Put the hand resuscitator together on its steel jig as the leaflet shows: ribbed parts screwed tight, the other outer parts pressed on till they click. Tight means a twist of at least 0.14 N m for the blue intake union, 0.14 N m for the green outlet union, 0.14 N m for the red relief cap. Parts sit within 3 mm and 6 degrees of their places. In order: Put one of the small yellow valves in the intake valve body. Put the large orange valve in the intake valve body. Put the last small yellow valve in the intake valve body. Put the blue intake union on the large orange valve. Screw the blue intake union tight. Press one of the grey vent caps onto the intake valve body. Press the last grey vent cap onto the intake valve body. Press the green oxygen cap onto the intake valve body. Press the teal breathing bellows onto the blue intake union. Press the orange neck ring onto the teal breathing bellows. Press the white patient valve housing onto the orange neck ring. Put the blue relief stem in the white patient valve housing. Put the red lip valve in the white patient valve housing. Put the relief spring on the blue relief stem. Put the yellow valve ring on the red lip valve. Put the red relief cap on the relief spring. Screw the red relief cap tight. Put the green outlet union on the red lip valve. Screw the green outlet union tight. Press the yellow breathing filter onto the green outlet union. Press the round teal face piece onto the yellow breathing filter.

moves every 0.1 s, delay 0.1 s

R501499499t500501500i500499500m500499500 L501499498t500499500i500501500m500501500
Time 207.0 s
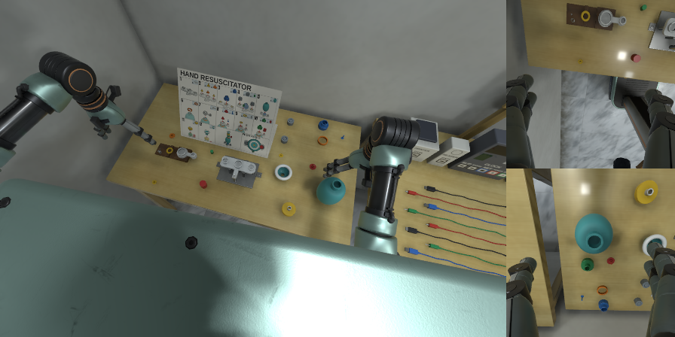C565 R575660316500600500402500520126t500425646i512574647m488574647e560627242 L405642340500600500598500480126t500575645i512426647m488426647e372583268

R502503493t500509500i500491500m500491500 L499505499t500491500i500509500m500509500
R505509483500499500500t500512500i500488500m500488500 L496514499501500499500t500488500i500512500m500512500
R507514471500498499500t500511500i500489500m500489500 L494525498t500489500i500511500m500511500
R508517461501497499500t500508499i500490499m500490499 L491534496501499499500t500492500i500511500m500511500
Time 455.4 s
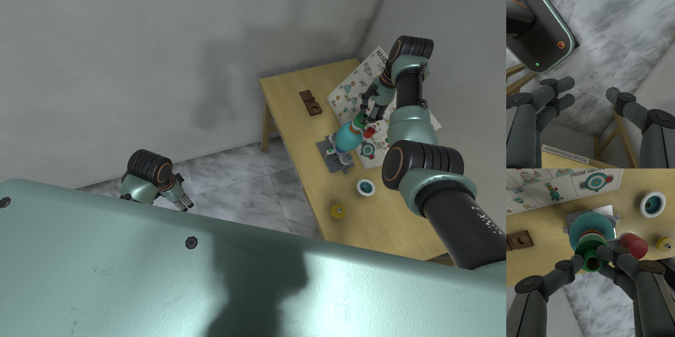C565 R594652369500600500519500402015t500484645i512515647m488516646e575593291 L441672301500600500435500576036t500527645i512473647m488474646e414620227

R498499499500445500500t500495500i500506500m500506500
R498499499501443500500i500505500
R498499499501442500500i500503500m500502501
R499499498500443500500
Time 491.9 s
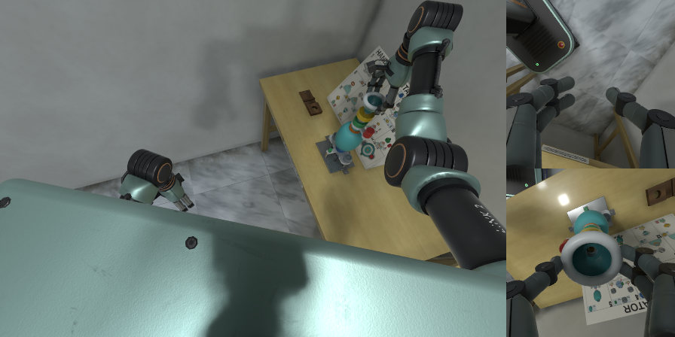C565 R593633368500600500504500600062t500461645i512540647m488539647e575592292 L441672301500600500435500576036t500527645i512473647m488474646e414620227

R500506499
R500506499
hold
hold
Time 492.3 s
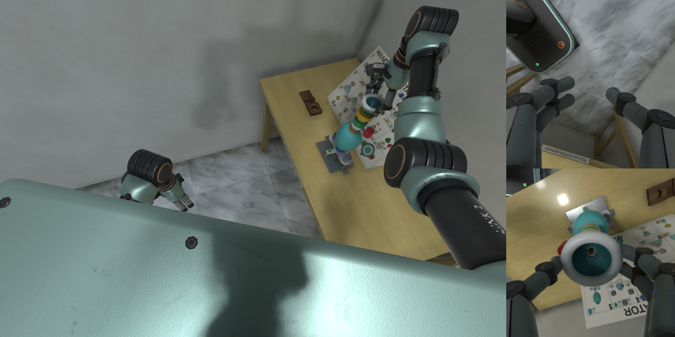C565 R594635368500600500504500600062t500461645i512540646m488539647e576592292 L441672302500600500435500576036t500527645i512473647m488474646e414620227

hold
R500501499t500524495i500480497m500480496
R499499498t500508499i500493499m500493499
Rt500499500i500501500m500501500
R500498498t500498500i500502500m500502500
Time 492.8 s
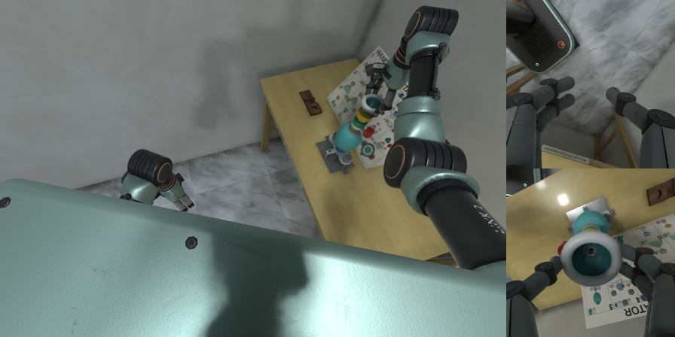C565 R593635368500600500504500600064t500460645i512541646m488540647e575592292 L441672302500600500435500576036t500527645i512473647m488474646e414620227

Rt500497500i500503500m500503500
R500496499t500497500i500504500m500504500
R499490499t500488500i500512500m500512500
R498483500i500510500m500510500
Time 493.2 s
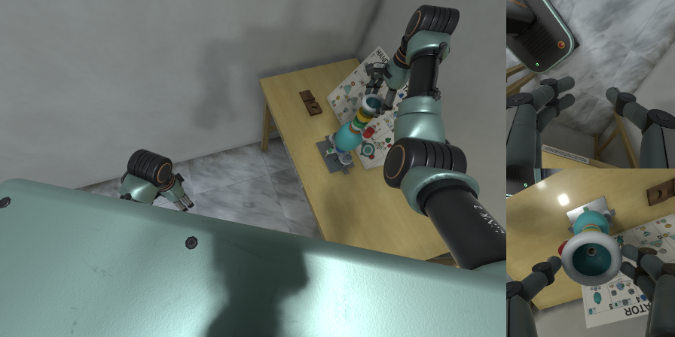C565 R593634368500600500504500600072t500456645i512544647m488544647e575592292 L441672301500600500435500576036t500527645i512473647m488474646e414620227

R493477503t500492500
R485475507i500502500
R473480512
R463489515500501501500
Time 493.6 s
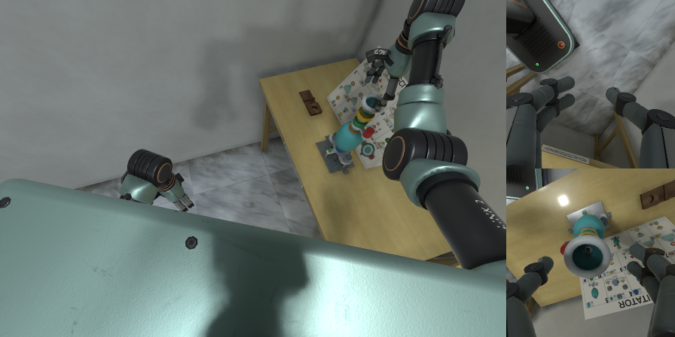C565 R589625370500600500504500600090t500446645i512553647m488552647e574589294 L441672301500600500435500576036t500527645i512473647m488474646e414620227

R457494516
R456497515
R457498513
R462497510501499499500
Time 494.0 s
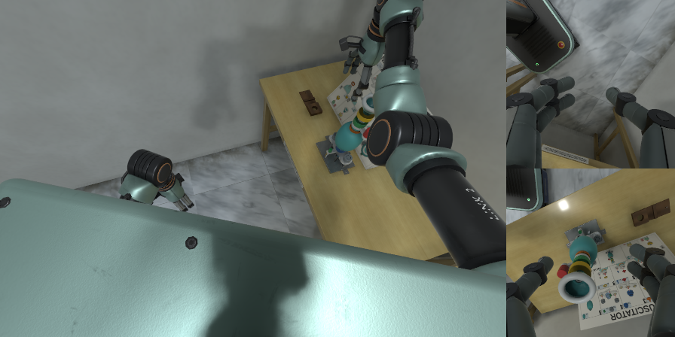C565 R571624377499600500505500600090t500446645i512553647m488553647e564582299 L441672301500600500435500576036t500527645i512473647m488474646e414620227

R467497507
R475497504
R487499501
hold
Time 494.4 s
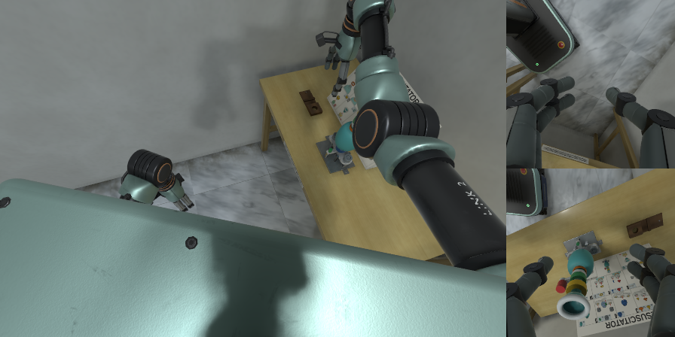C565 R558623380500600500504500600090t500446645i512553647m488553647e557578301 L441672301500600500435500576036t500527645i512473647m488474646e415620227

R501499499
R501498498500499500500
hold
R500499498500500500500
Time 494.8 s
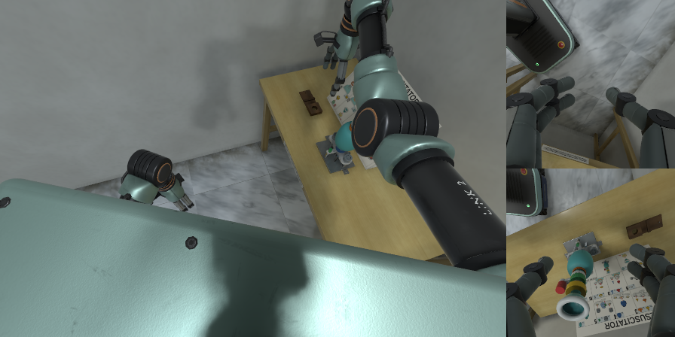C565 R558623381500600500503500600090t500446645i512553647m488553647e556577302 L441672301500600500435500576036t500527645i512473647m488474646e414620227

hold
hold
R501499499
hold
hold
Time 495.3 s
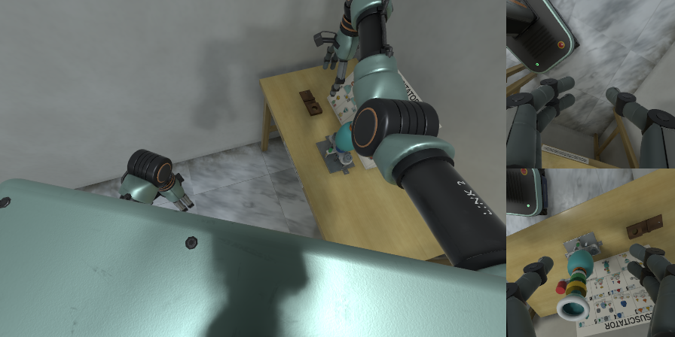C565 R558623381500600500504500600090t500446645i512553647m488553647e556577302 L441672301500600500435500576036t500527645i512473647m488474646e414620227

hold
hold
hold
hold
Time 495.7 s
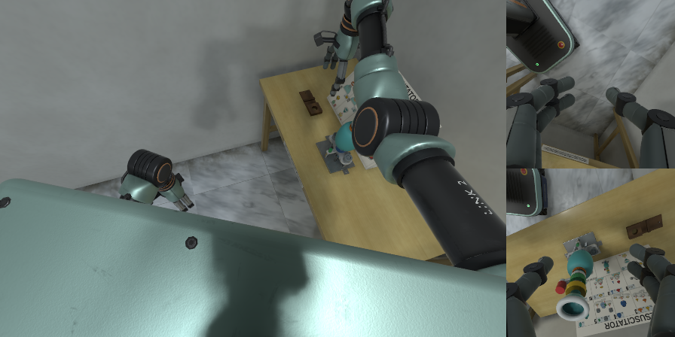C565 R558623381500600500504500600090t500446645i512553647m488553647e556577302 L441672301500600500435500576036t500527645i512473647m488474646e414620227

hold
hold
hold
hold
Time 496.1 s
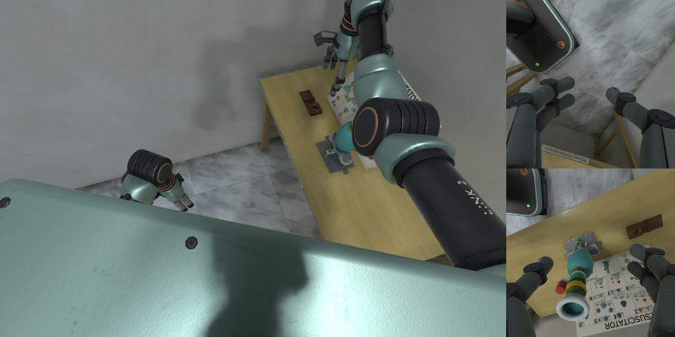C565 R558623381500600500504500600090t500446645i512553647m488553647e556577302 L441672301500600500435500576036t500527645i512473647m488474646e414620227

done
